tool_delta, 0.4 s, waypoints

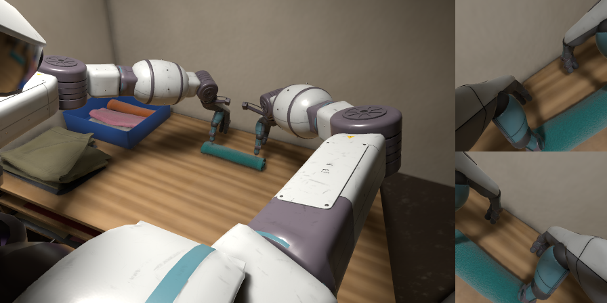R 183 615 915, -9 99 -13, 26 15 95, 88, tips 21 4 153, 29 113 155, 6 113 154. L 13 616 982, -2 99 -15, -44 -15 -89, 89, tips 21 -3 153, 29 -113 155, 6 -113 154. Base. Camera 683, 5 58 81, 100 -9 0

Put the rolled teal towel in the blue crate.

R486444502477503483501t501500500i500500500m500500500 L507552501524486474501t501500500i500500500m500501500 B500500500
